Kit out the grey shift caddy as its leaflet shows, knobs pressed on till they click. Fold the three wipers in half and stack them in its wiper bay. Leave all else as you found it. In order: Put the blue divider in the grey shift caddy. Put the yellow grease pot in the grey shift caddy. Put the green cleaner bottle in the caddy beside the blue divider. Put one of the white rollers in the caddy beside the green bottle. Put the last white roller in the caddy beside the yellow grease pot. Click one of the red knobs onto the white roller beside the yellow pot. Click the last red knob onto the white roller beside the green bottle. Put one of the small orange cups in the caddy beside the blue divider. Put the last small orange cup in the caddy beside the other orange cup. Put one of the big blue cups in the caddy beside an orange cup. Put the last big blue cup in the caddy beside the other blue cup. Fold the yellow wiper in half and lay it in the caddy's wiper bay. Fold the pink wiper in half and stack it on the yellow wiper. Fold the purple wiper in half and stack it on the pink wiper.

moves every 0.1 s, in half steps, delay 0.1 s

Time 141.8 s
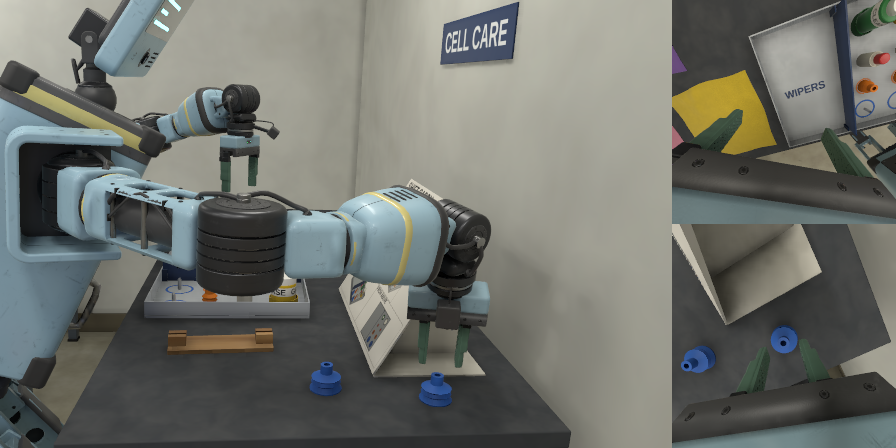C513 R547602461503598521599500486042e478545412 L445567627501600500461501408110e380542656

R500526504
R500526504500500500496
R500524504
R501520506500500500496
R502514504
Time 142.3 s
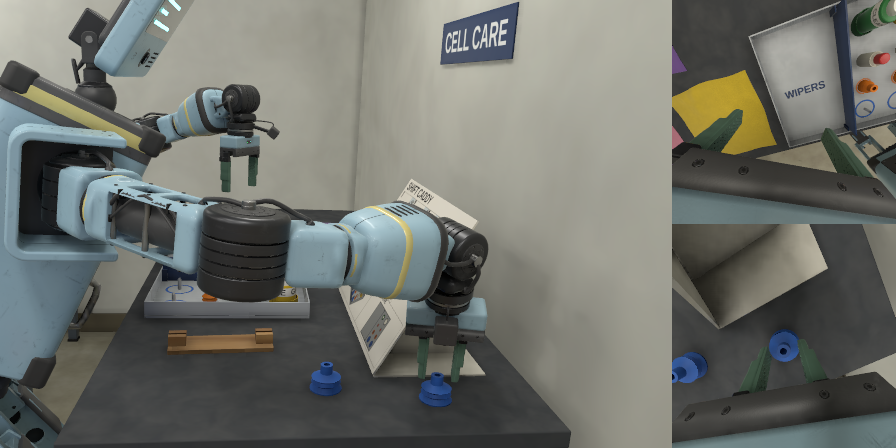C513 R547609462503598520599500486034e479547412 L445567627501600500461501408110e380542656

R501508502
R500504500
hold
hold
R501500502500500500496
hold
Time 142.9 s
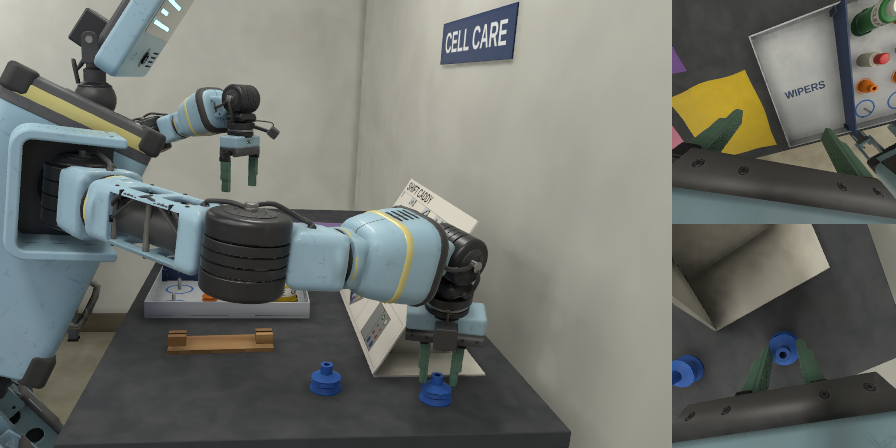C513 R547610462503598520599500486034e479548413 L445567627501600500461501408110e380542656

R500500500500500500496
hold
R500500500500500500496
hold
R500500500500500500496
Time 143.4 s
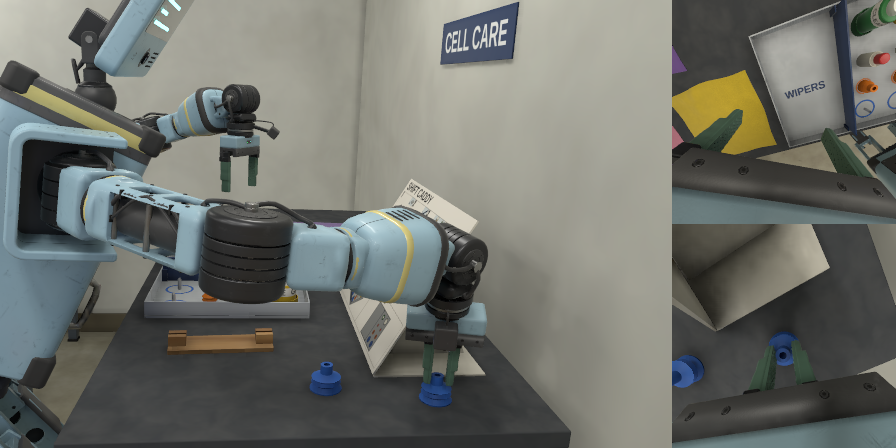C513 R547610462503598520599500486022e479548413 L445567627501600500461501408110e380542656

hold
R500502500500500500497
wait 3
R499496498
R499490498
R500480496
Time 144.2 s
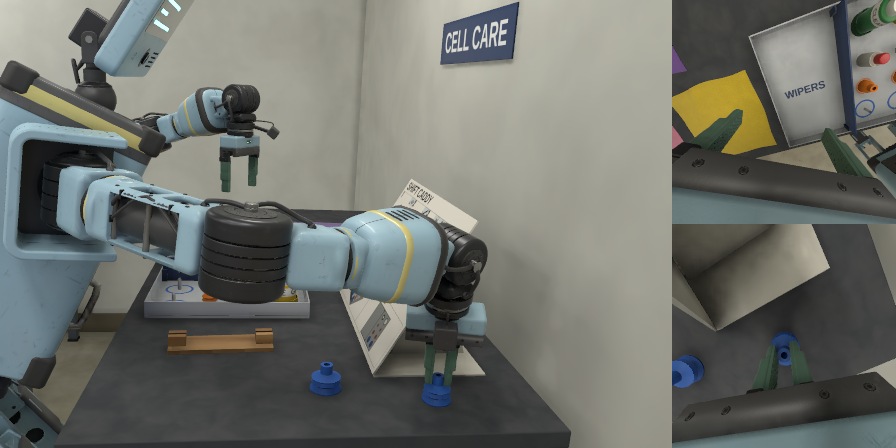C513 R547610462503598520599500486017e479548413 L445567627501600500461501408110e380542656

R500478496
R498486496
hold
hold
R499496498
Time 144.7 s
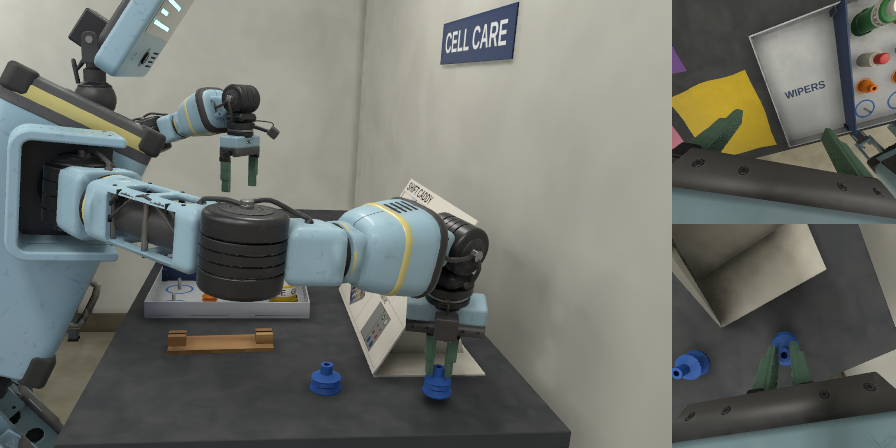C513 R547606462503598520599500486017e479547412 L445567627501600500461501408110e380542656

R498488496
R499478494
R496470491
R485462485
R471456478
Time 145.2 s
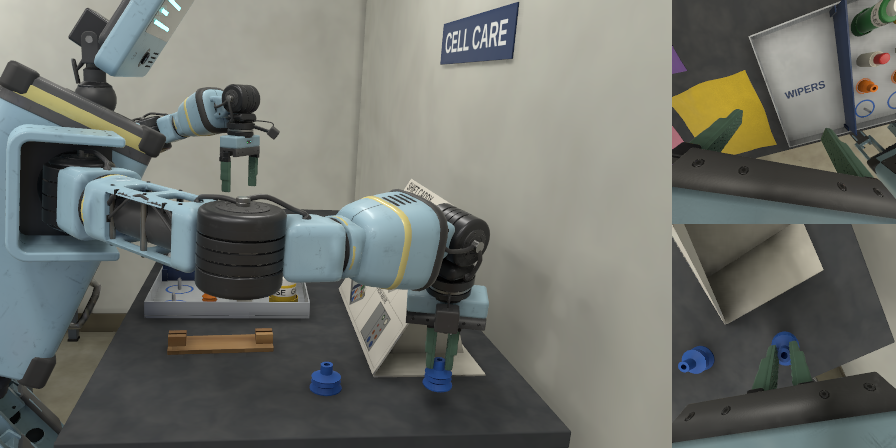C513 R546602460503598520599500486017e478546411 L445567627501600500461501408110e380542656

R455456476
R440460478
R442468493500508500500
R450480511500520500500
R457488526499526503500
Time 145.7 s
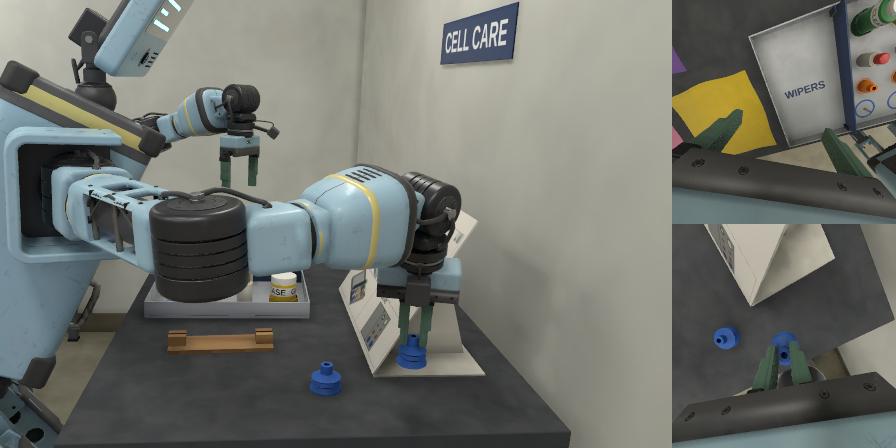C513 R534591456504598521599499484017e468543401 L444567627501600500461501408110e380542656

R461492535499526503500
R462496538500526500500
R461496541500528500500
R461496541501528502500
R461496541500528500500
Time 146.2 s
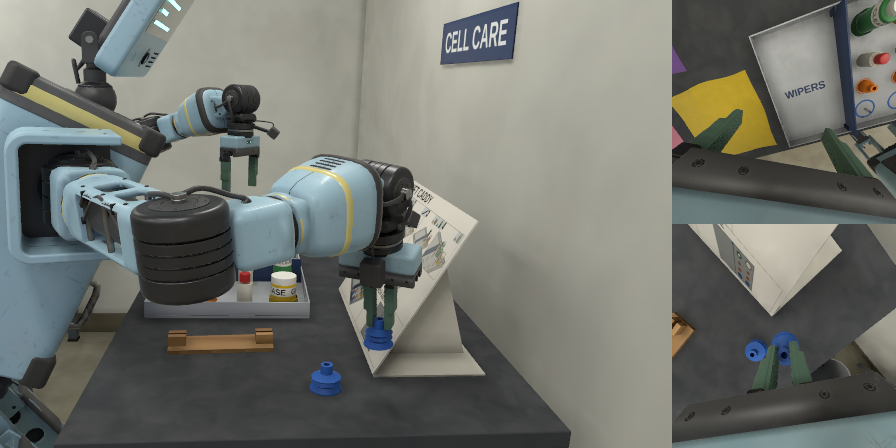C513 R523589465509598518591499459017e466543399 L445567627501600500461501408110e380542656

R461496541500528500500
R461496541500528500500
R461496541501528502500
R461496541501528502500e517494514
R461496541500528500500e518492516
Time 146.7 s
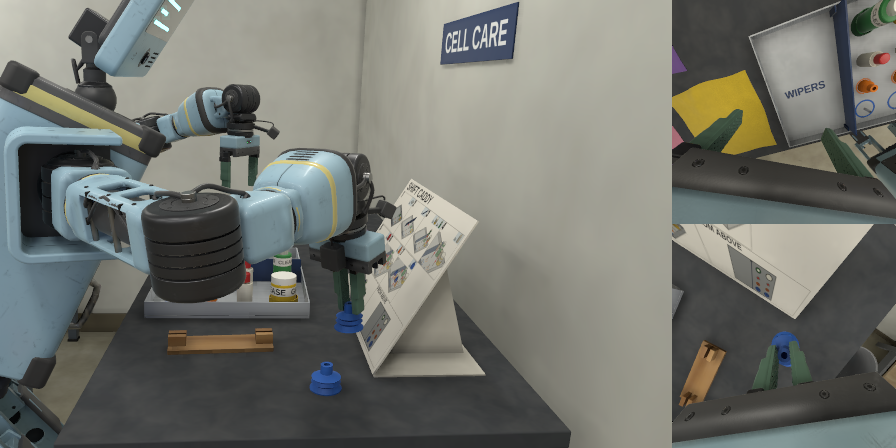C513 R512587477513598516577500436017e468543401 L445567627501600500461501408110e380542656

R461496541500528500500e522492521
R457498545500526500500
R452496550500526500500
R448496556500524500500
R444500562500522500500
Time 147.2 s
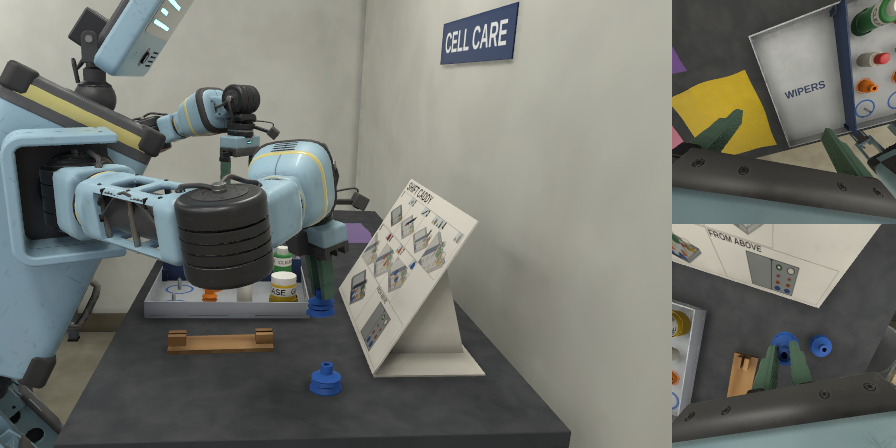C513 R501586490517598512558499419017e476541408 L445567627501600500461501408110e380542656

R441502565500522500500e548490564
R441500565500522500500e548488575
R442498563500522500500e545488583
R442500563500522500500e541488593
R442500563500522500500e536488598
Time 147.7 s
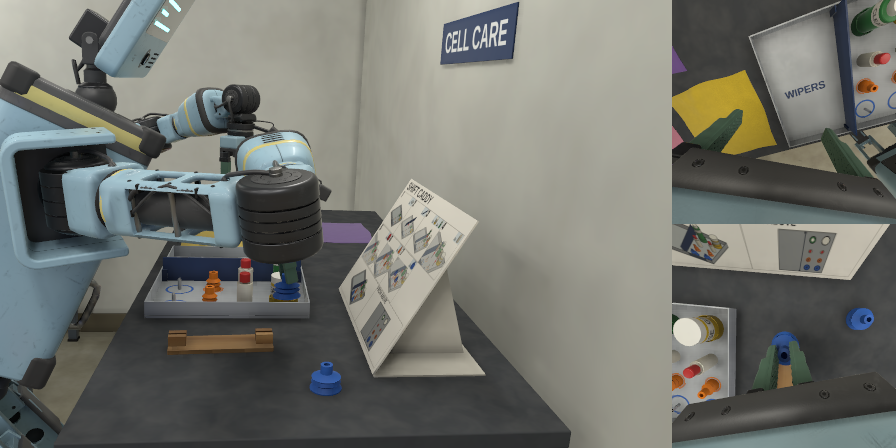C513 R485586508519598508540499408017e488539428 L445567627501600500461501408110e380542656

R441502565503522501500e529488601
R441502563502522499500
R441500563500520500500
R440502562501514502500
R439504560
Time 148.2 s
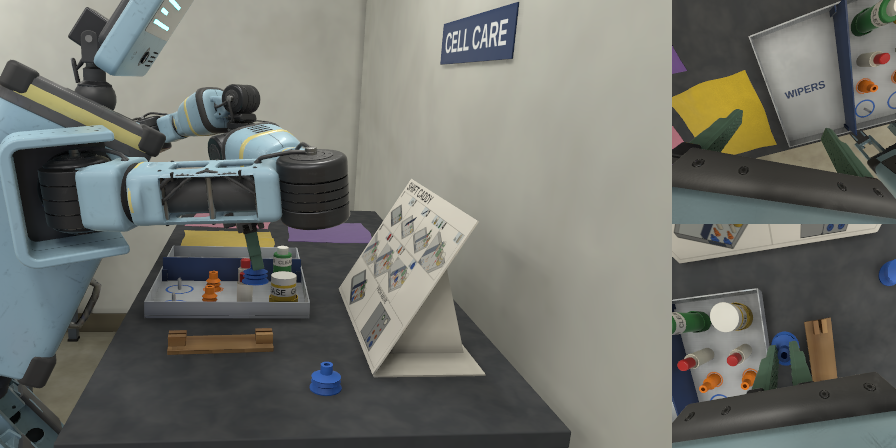C513 R469586525521598504521499402017e496536457 L445567627501600500461501408110e380542656

R436504559
R436504559500500500500
R436506559
R434506560e474494595
R434506560e468492591
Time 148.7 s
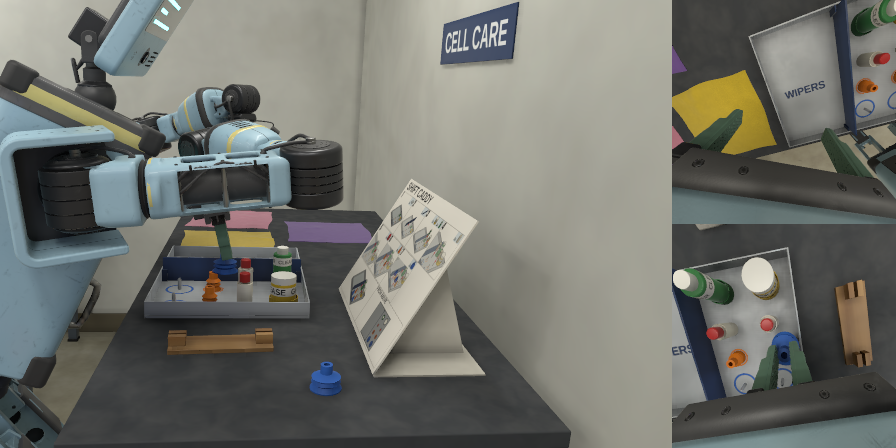C513 R451588542521598503518499402017e493535486 L445567627501600500461501408110e380542656

R434506560
R434506560
R435506557
R439504555
R446506550
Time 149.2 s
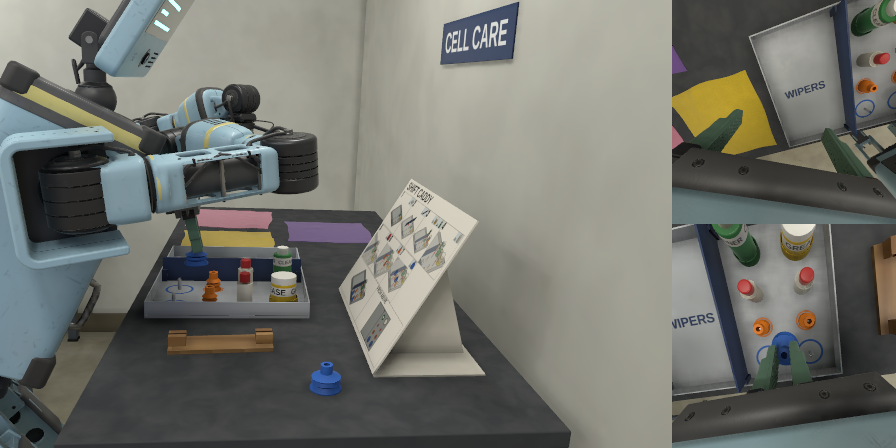C513 R433589559521598503518499402017e482534510 L445567627501600500461501408110e380542656

R459520536
R473534523501500502500
R488538512
R497534503
R500524500
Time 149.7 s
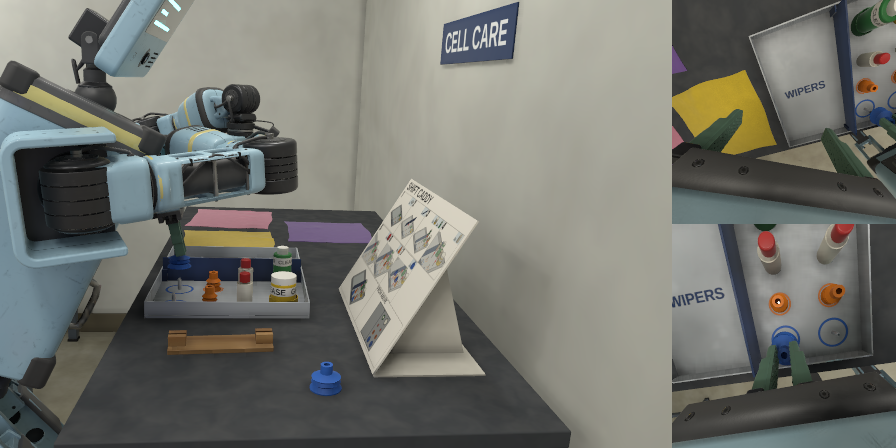C513 R423596568520598503518499402017e474538521 L445567627501600500461501408110e380542656

R500514500
R500508500
hold
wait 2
R500502500
R500504500
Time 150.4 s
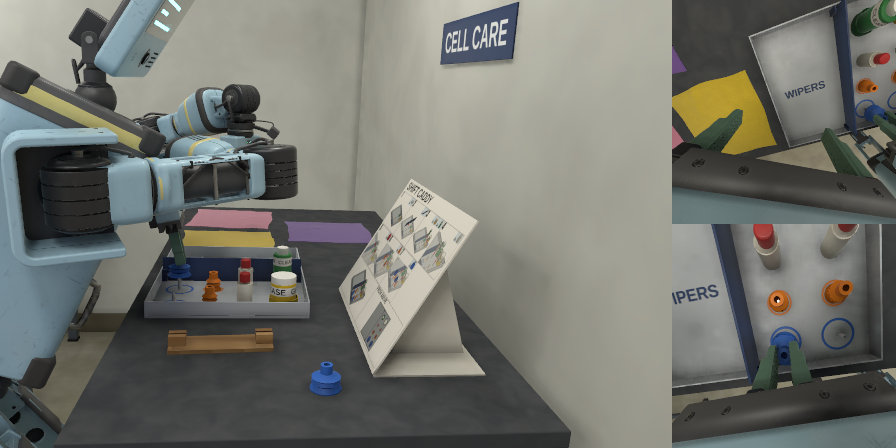C513 R423600568520598503518500402017e474540521 L445567627501600500461501408110e380542656

R500508500
R500510500
R500510500
R500512500
R500512500
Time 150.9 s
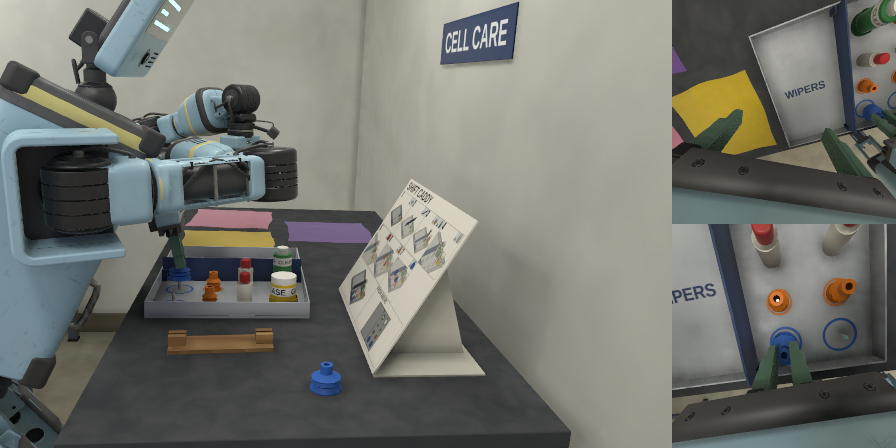C513 R423602568520598503518500402017e474542521 L445567627501600500461501408110e380542656

R500510500
R500508500
R500506500e500496500
hold
hold
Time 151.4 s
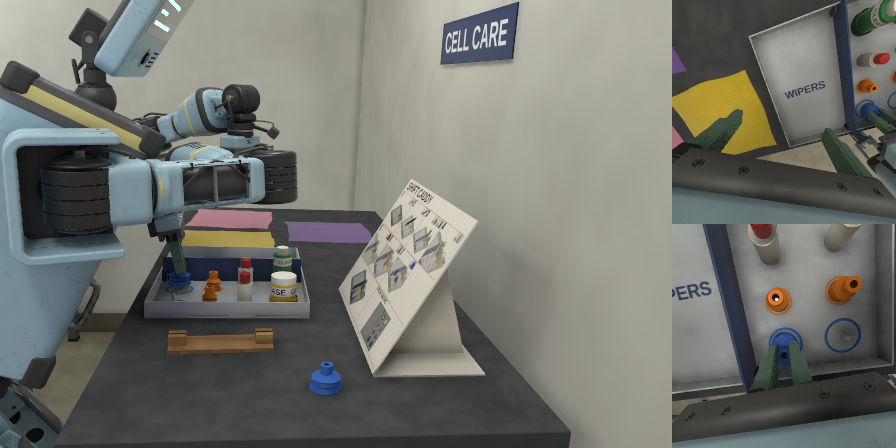C513 R423605568520598503518500402017e474543521 L445567627501600500461501408110e380542656

hold
R500502500
R500504500
R500508500
R500510500
R500510500
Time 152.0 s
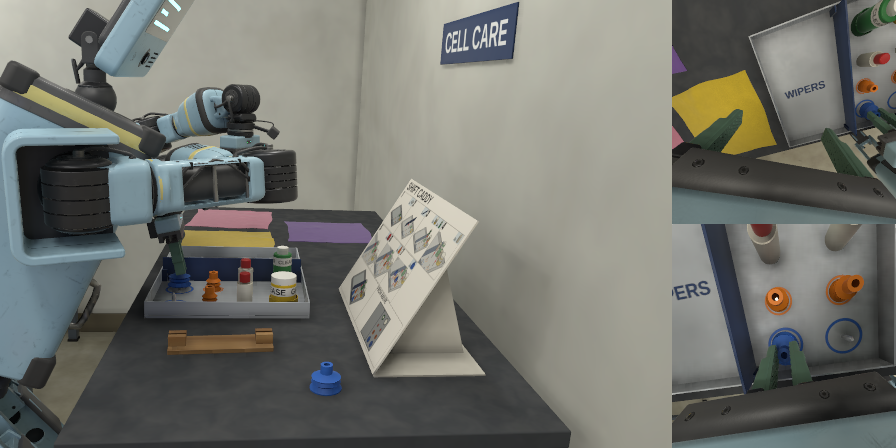C513 R423606568520598503518500402017e474543521 L445567627501600500461501408110e380542656

R500510500
R500508500
R500504500
R500502500
hold
hold
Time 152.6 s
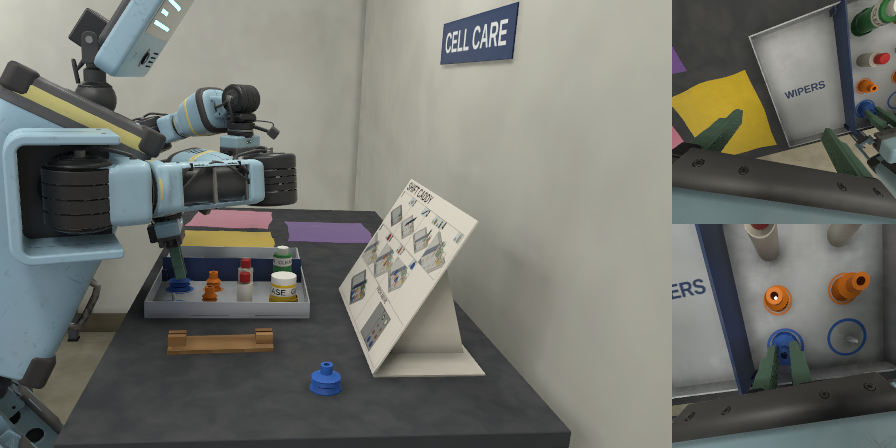C513 R423608568520598503518500402017e474544521 L445567627501600500461501408110e380542656

R500500500500500500510
R500500500500500500516
hold
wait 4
R500494500
R500486500500500500503
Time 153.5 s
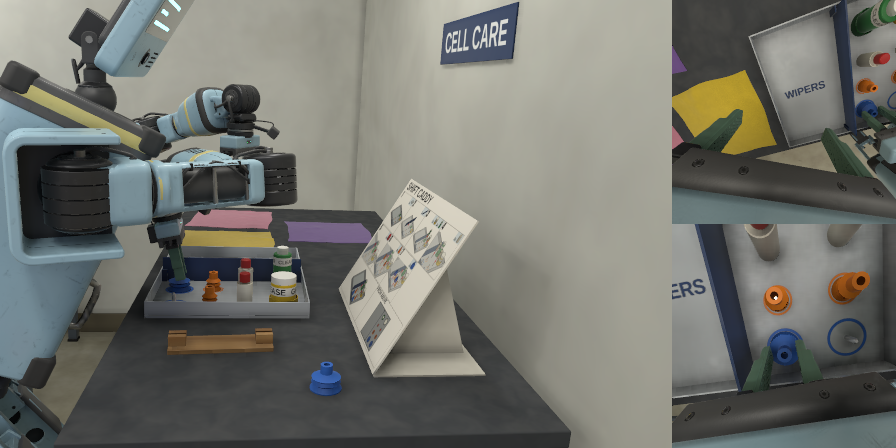C513 R423608568520598503518500402033e474544521 L445567627501600500461501408110e380542656

R500472500
R500460500500500500503
R501446497
R508438492
R526446475499500503500
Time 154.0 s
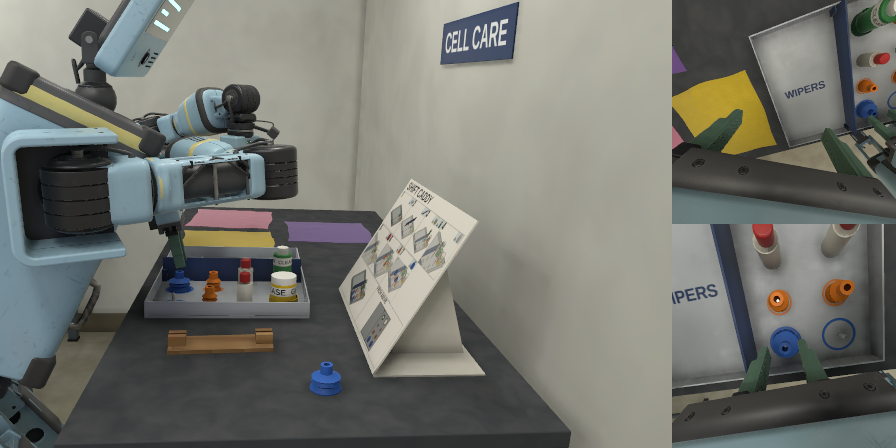C513 R424599568520598503518500402039e475540521 L445567627501600500461501408110e380542656

R544462456498500505500
R554482443499498507500e550492430
R558494439499498507503
R560498438497500508500
R558498439497500508500
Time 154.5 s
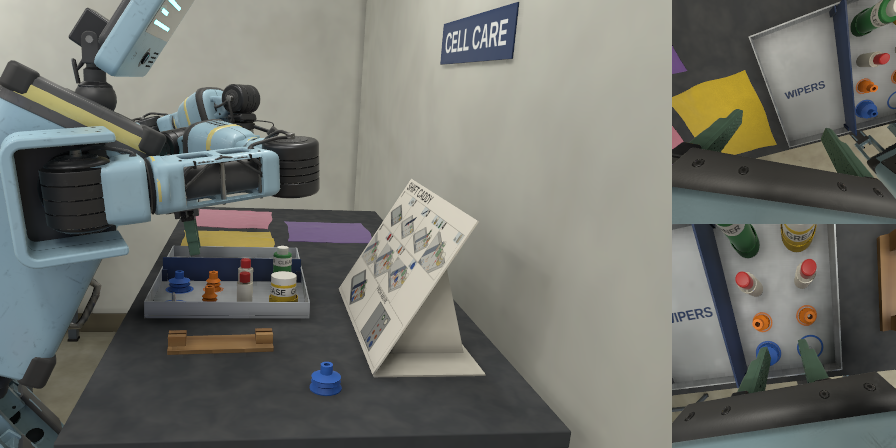C513 R435590556515599503519500402042e486536505 L445567627501600500461501408110e380542656

R558500439497498508500
R559500441498498505500
R559498441498500505500
R558498439497500508500
R558500439497498508500e511504397
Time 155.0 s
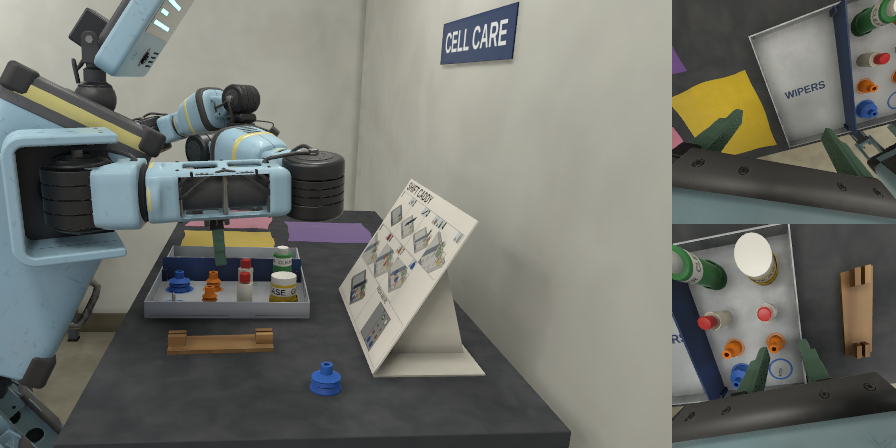C513 R451589539508600502520500402042e495539478 L445567627501600500461501408110e380542656

R558500439499498507503
R556498438498500505500
R555500436496500506500
R555500436498498505500
R554502435
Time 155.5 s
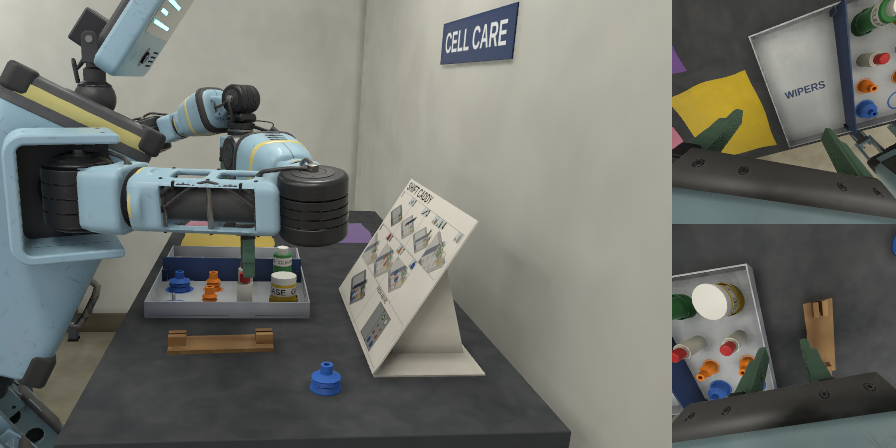C513 R467589521501600500521500402045e496541450 L445567627501600500461501408110e379542656

R551504432498500501500
R549504433
R549504433
R548504431500500500500
R549504428e456496425
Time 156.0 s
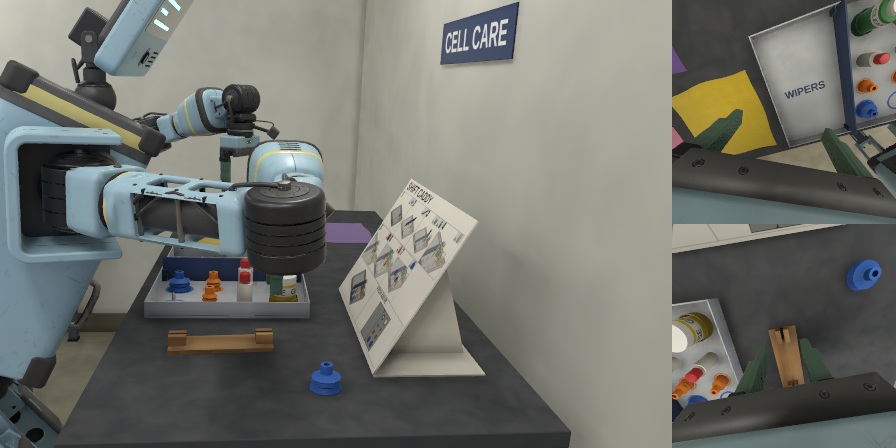C513 R481590502500600500521500402045e488544426 L445567627501600500461501408110e379542656

R547504429
R548504431
R548506431
R548506431
R546508431
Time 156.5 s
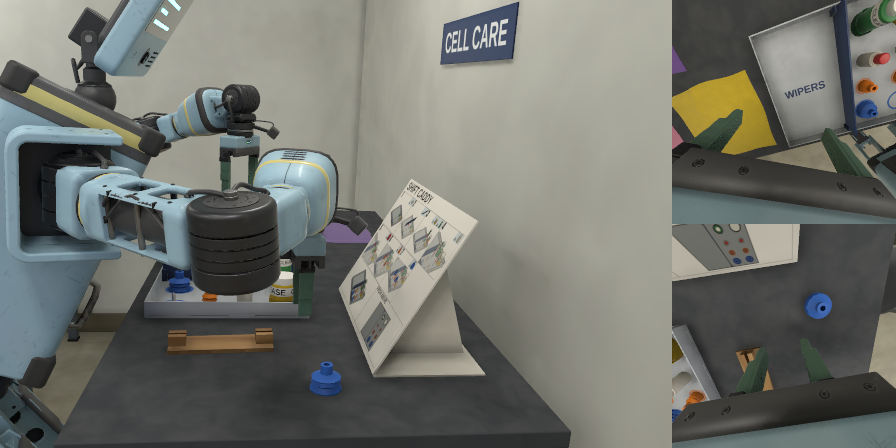C513 R495591482500600500521500402045e475544408 L445567627501600500461501408110e379542656

R542514438
R535524450500500500500
R520534471
R509538490
R501530497
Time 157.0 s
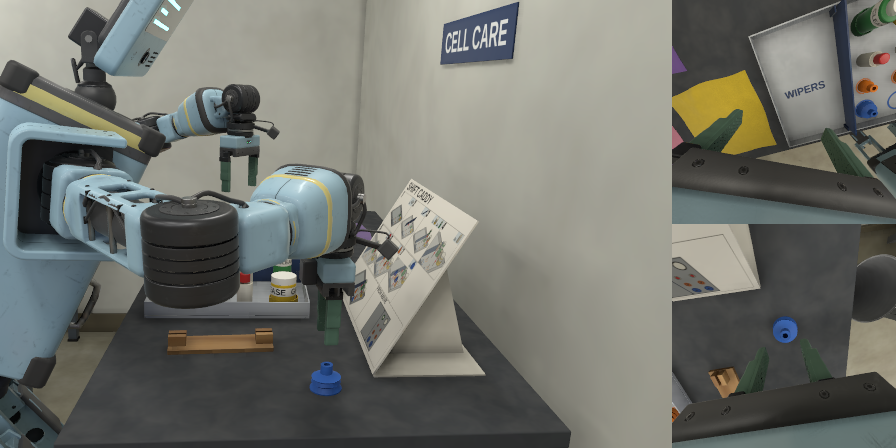C513 R504597467500600500521500402045e467545400 L445567627501600500461501408110e379542656

R500518500
hold
hold
R500500500
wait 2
R500504500
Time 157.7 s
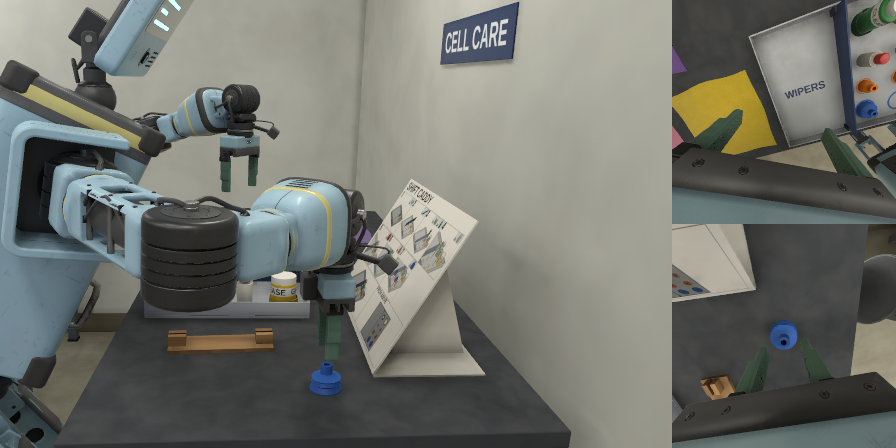C513 R505602467500600500521499402045e467545400 L445567627501600500461501408110e380542656

R501508502500500500496
R501514502
R500520500500500500496
R500522500
R501522502500500500496
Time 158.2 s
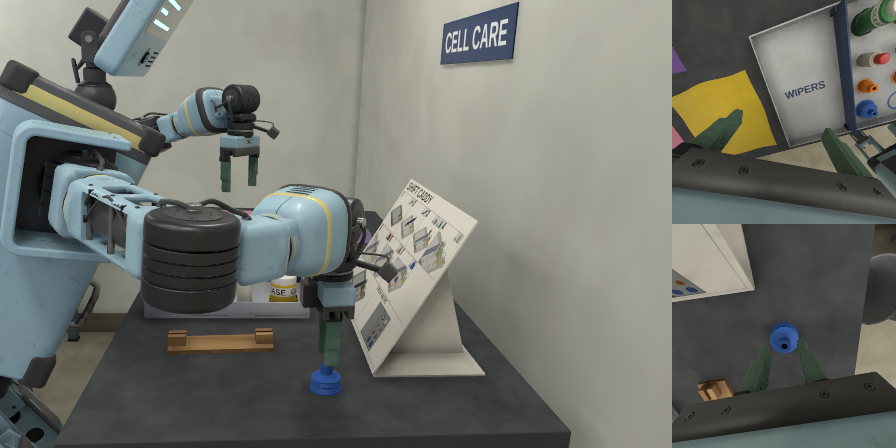C513 R505605467500600499521499402037e467546400 L445567627501600500461501408110e380542656

R501522502
R500518500
R500512500
R500508500
hold
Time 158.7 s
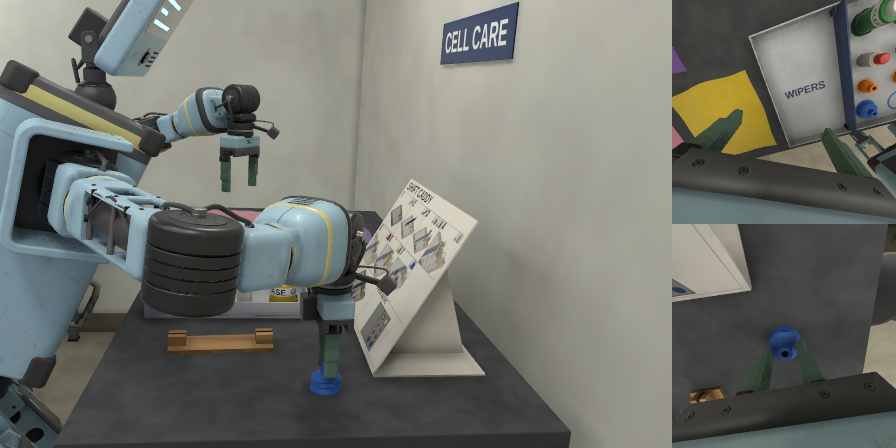C513 R505610467500600499521499402033e467547401 L445567627501600500461501408110e380542656

R500502500500502500497
R500500500500500500497
hold
hold
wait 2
R500500500500500500496
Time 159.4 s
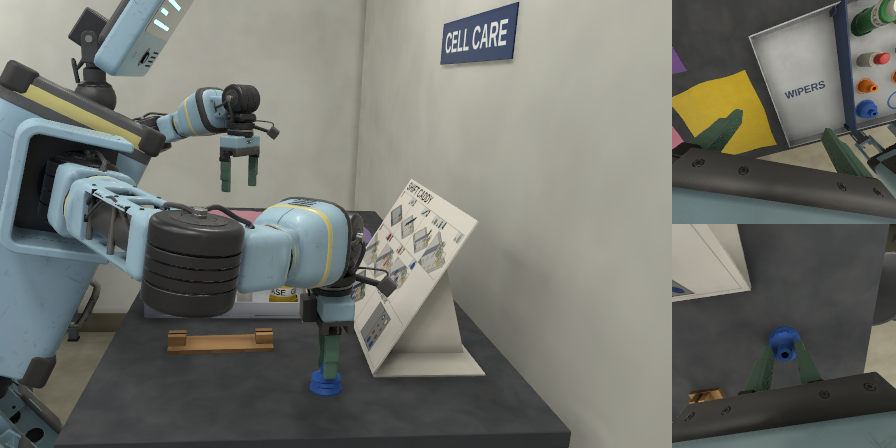C513 R505610467500600499521499402030e467547401 L445567627501600500461501408110e380542656

hold
R500500500500502500496
hold
R500500500500500500496
hold
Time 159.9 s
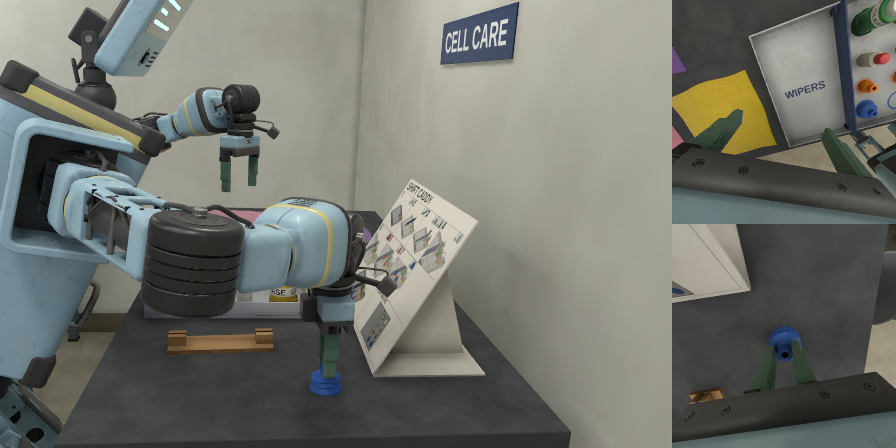C513 R505610467500600499521499402022e467547401 L445567627501600500461501408110e380542656

R500500500500500500497
hold
R500500500500500500491
hold
hold
R500500500500500500503
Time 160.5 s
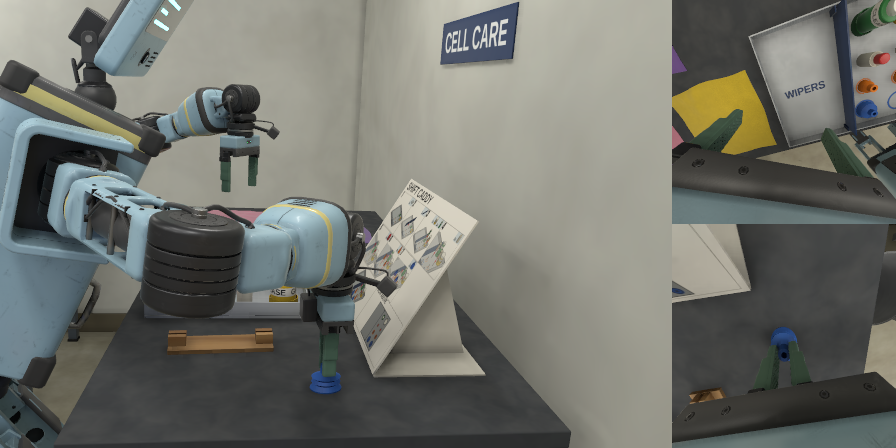C513 R505610467500600499521499402014e467547401 L445567627501600500461501408110e380542656

hold
hold
hold
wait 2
R500496500
R500490500
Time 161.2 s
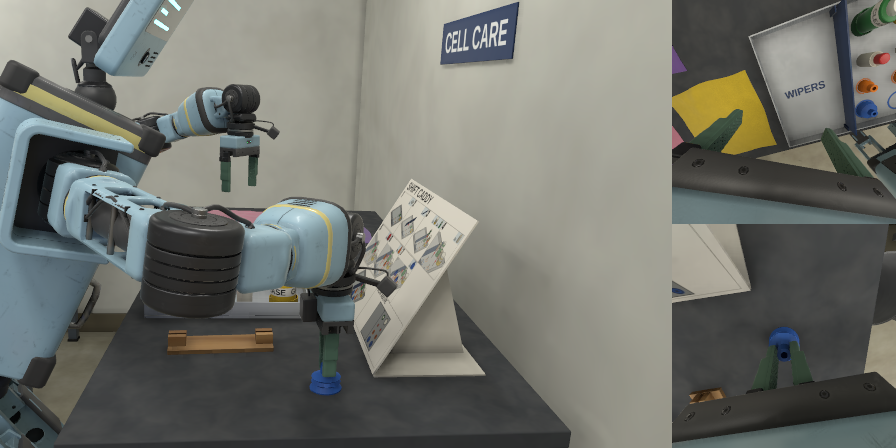C513 R505610467500600499521499402018e467547401 L445567627501600500461501408110e380542656

R500480500
R500474500
R500472500
R499472498
R500478500
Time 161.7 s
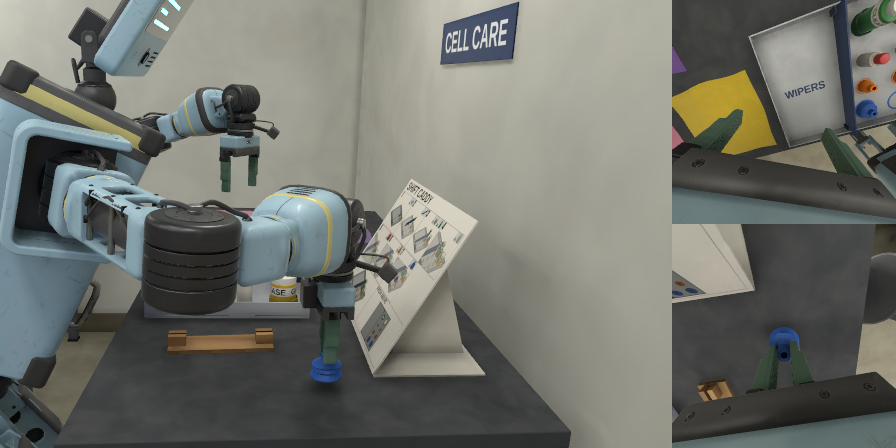C513 R505604467500600499521499402018e467546400 L445567627501600500461501408110e380542656

R500488500
R500494500
hold
hold
hold
R497498503
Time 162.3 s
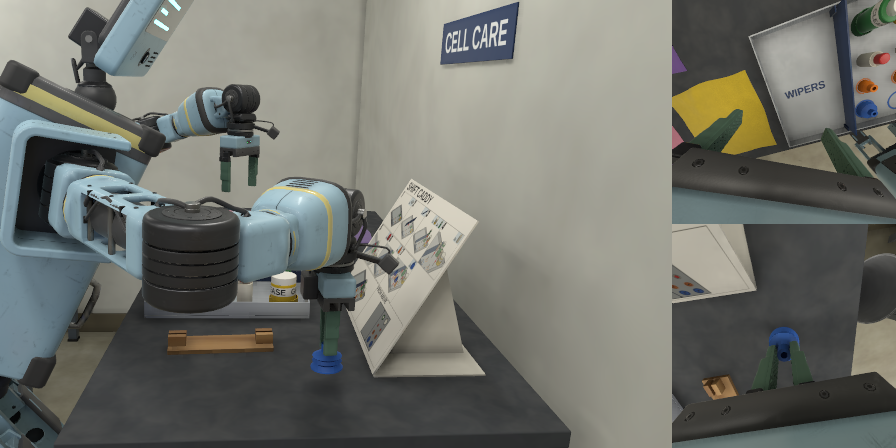C513 R505601467500600499521499402018e467546400 L445567627501600500461501408110e380542656

R493492505
R490484511
R483476516
R476470524
R469466533
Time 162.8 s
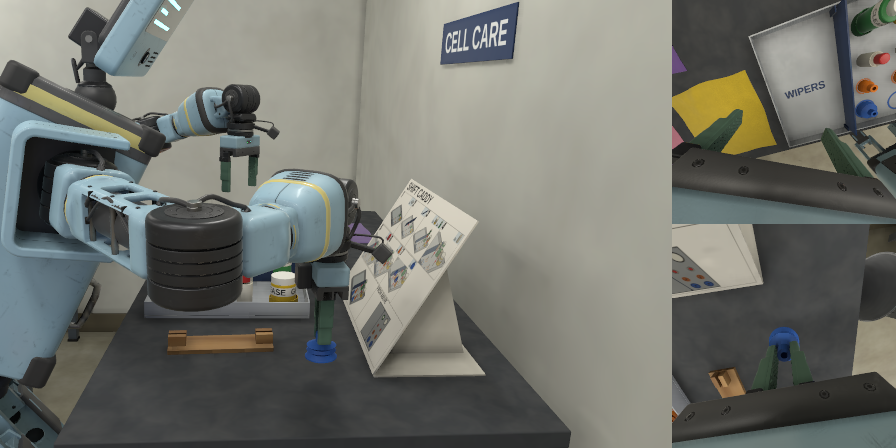C513 R502597470500600500521500402018e468545401 L445567627501600500461501408110e380542656

R458470545500502500500
R451478557498504501500
R446486565498504501500
R445494568500504500500e543494549
R445498568502506499500e544496559
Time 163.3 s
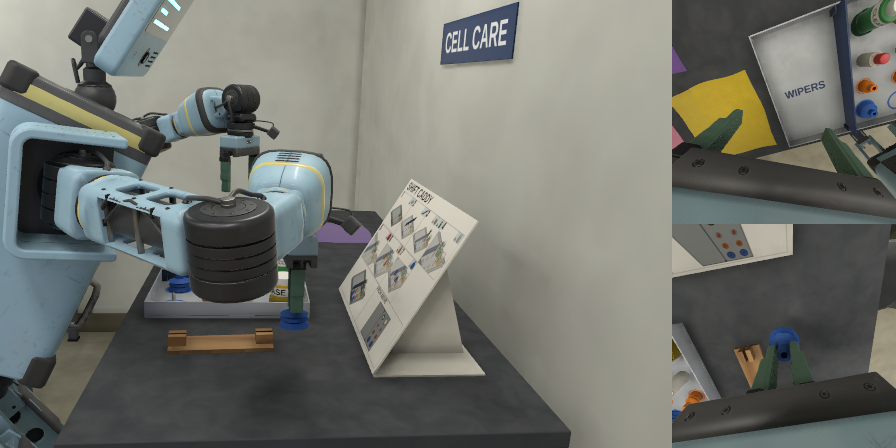C513 R489591485500600499518499402018e476545409 L445567627501600500461501408110e380542656

R445498568500506500500e547502567
R443500569500506500500e546504576
R444498571500506500500e545500583
R446498570501506502500
R445498568501506502500
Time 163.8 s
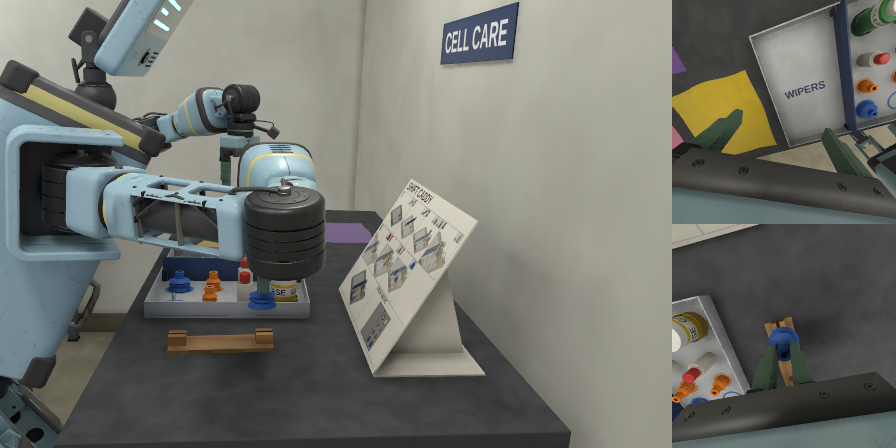C513 R474591505500600499512499401018e489545428 L445567627501600500461501408110e380542656

R441498565502504499500
R438500562502504499500
R434500560
R433502556
R429502551
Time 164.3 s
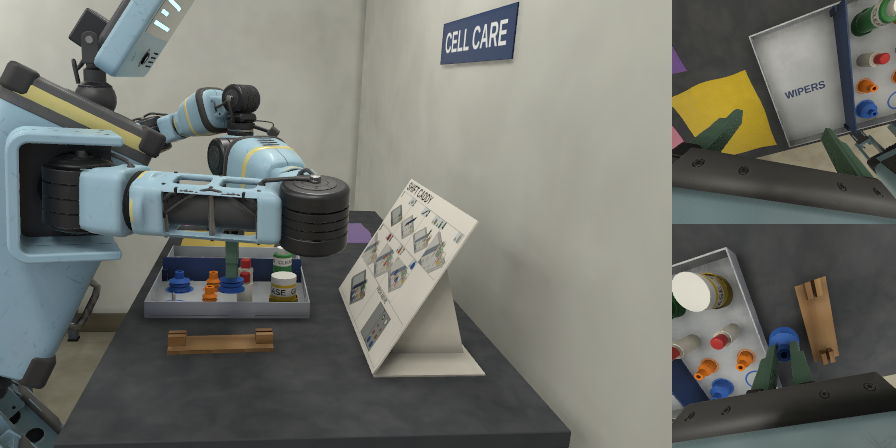C513 R457590523500600499509499400018e496545455 L445567627501600500461501408110e380542656

R428502549501500502500e495492598
R426502550
R426502550
R430504549
R434504544
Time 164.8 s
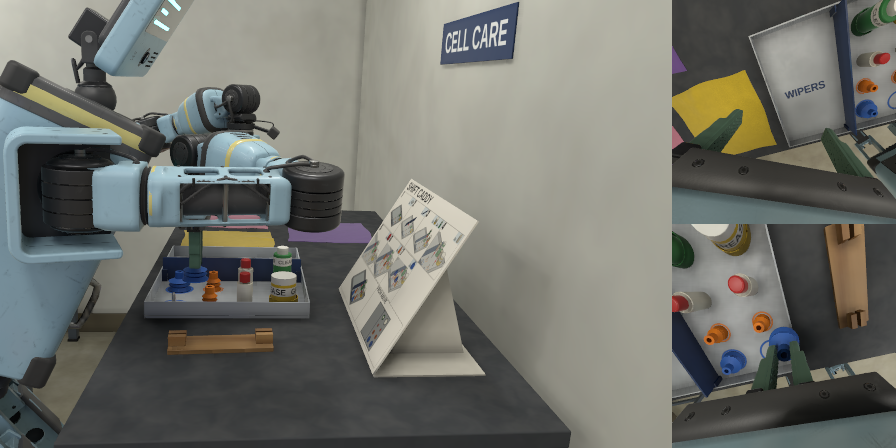C513 R437591537500600499509499400018e494544484 L445567627501600500461501408110e380542656

R445514535
R459524527501500502500
R478530514
R495532504
R500526500
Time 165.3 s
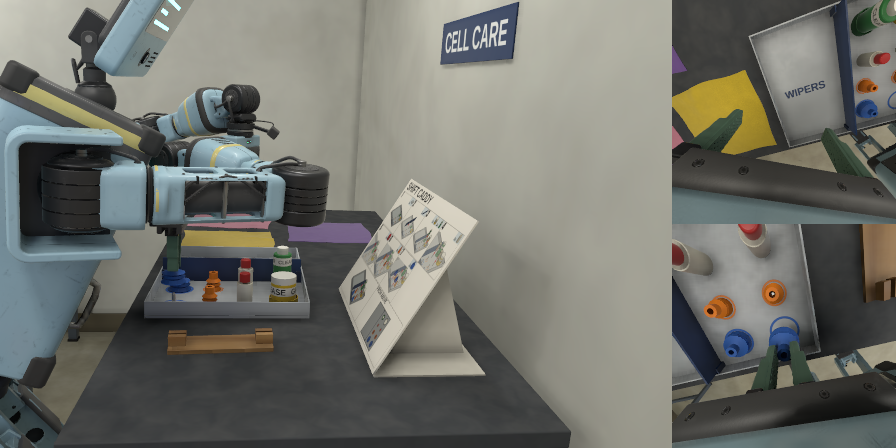C513 R425597544499600499509499400018e488546500 L445567627501600500461501408110e380542656

R500516500
R500506500
hold
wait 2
R500502500
R500504500
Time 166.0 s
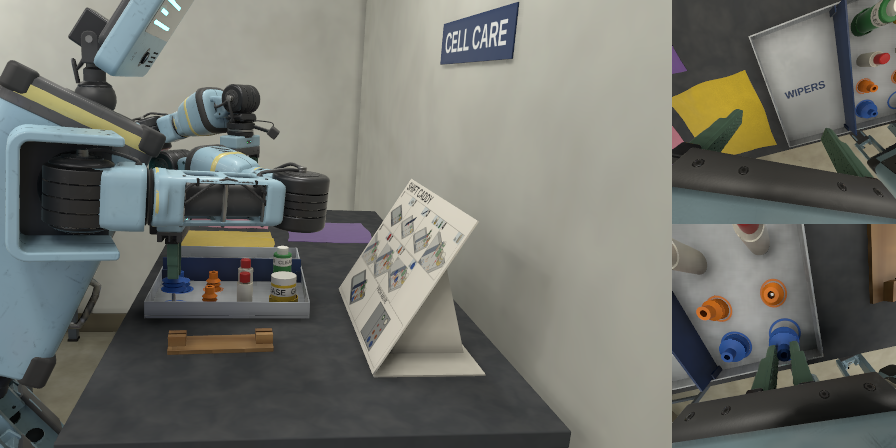C513 R426600544499600500509500400018e489549500 L445567627501600500461501408110e380542656

R501508497
R501510497
R499510498
R500512500
R500512500
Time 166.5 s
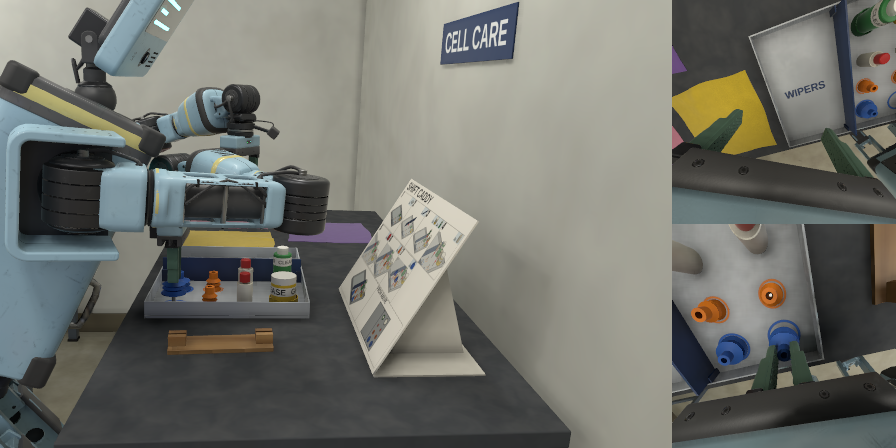C513 R426602544499600500509500400018e489550499 L445567627501600500461501408110e380542656

R500510500
R500508500
R500506500
hold
hold
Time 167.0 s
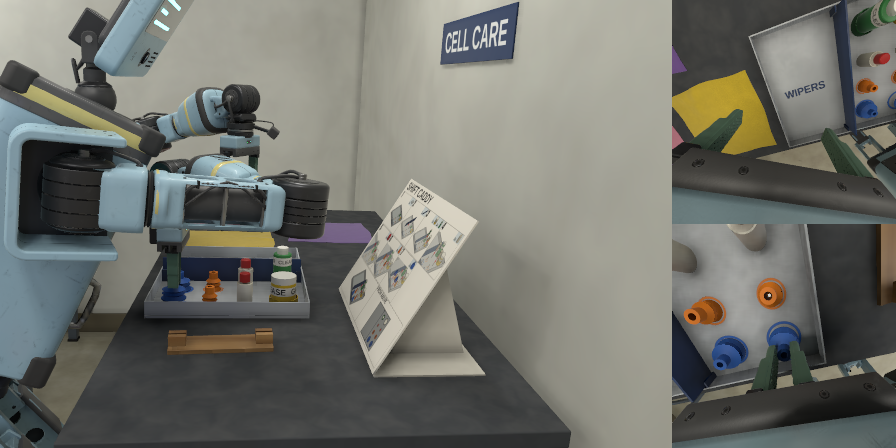C513 R426605544499600500509500400018e489552499 L445567627501600500461501408110e380542656

hold
R500502500
R501504502
R500506500
R500510500
R500512500
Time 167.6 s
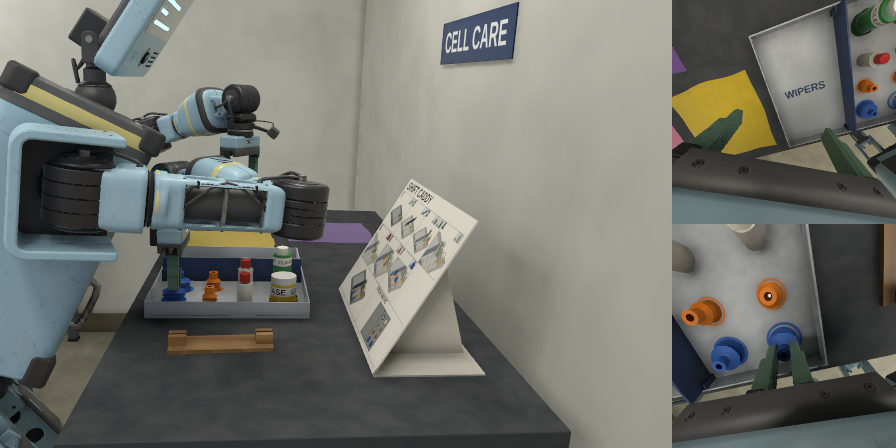C513 R426606544499600500509500400018e488552499 L445567627501600500461501408110e380542656

R500510500
R500508500
hold
R500502500
hold
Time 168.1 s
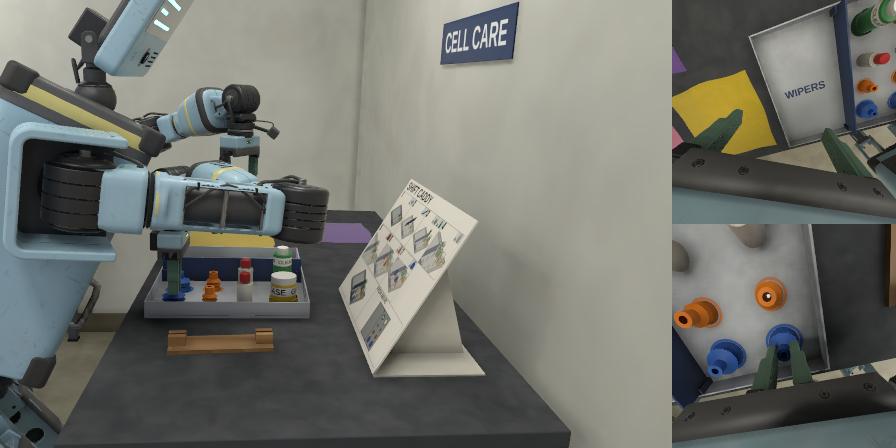C513 R426608544499600500509500400018e488554499 L445567627501600500461501408110e380542656

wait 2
R500500500500500500509
hold
R500502500
hold
R500500500500500500506
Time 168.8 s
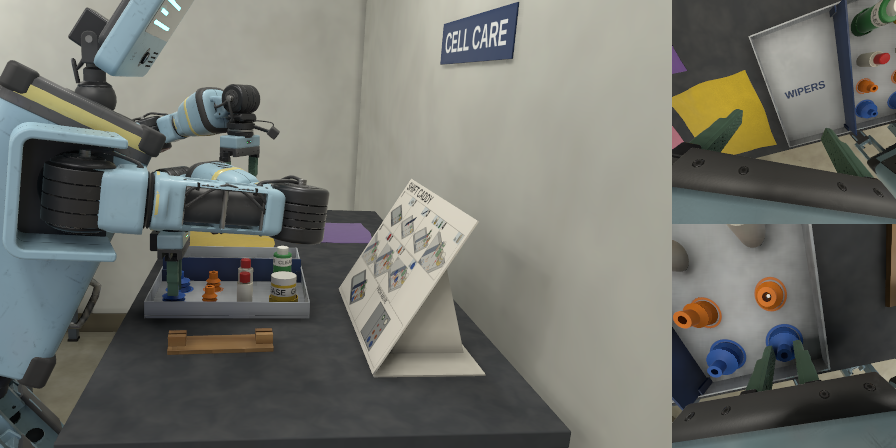C513 R426608544499600500509500400027e488554499 L445567627501600500461501408110e380542656

hold
hold
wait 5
R500494500
R500484500500500500503
R498470501
